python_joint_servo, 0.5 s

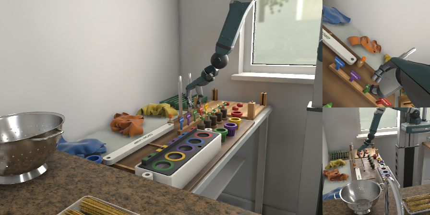R joints 86 61 98 -16 4, 118 -589 114, 4 0 -100, 1 -100 0, 17, tips 15 31 124, 21 63 125, 4 63 125. Torso joints 824. Base. Camera 1196 -39 427, -80 -55 -26, -56 83 -4
arm.servo_j([1.501, 1.065, 1.710, -0.282, 0.073])
arm.gripper.move(0.017)
arm.move_thumb(0.015, 0.031, 0.124)
arm.move_index(0.021, 0.063, 0.125)
arm.move_middle(0.004, 0.063, 0.125)
torso.move(0.824)
base.move(0.000, 0.000, 0.000)

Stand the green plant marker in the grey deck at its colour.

arm.servo_j([1.516, 1.114, 1.680, -0.301, 0.063])
arm.gripper.move(0.016)
arm.move_thumb(0.015, 0.033, 0.124)
arm.move_index(0.021, 0.060, 0.125)
arm.move_middle(0.004, 0.061, 0.125)
